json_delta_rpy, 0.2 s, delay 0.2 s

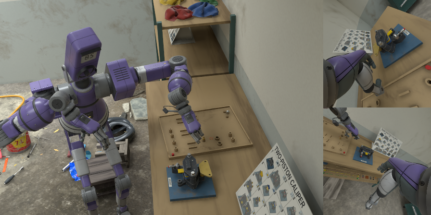R 481 -54 1089, 0 1 -100, 67 74 1, 96, tips 15 -12 123, 21 106 124, 4 106 125, -13 107 122. L 492 408 929, 5 33 -94, -99 15 0, 23, tips 17 -20 107, 17 -73 107, 6 -43 74, -10 -40 66. Base. Camera 1690 -211 2014, -78 30 -55, 40 91 -7

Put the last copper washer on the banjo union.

{"left": {"position": {"x": -20.0, "y": 36.4, "z": -15.6}, "rotation": {"roll": 0.4, "pitch": 0.0, "yaw": -6.2}, "grip": 0.18, "thumb": {"thumb_x": -0.1, "thumb_y": -1.0, "thumb_z": -1.0}, "index": {"index_x": -0.1, "index_y": 1.2, "index_z": -1.0}}}
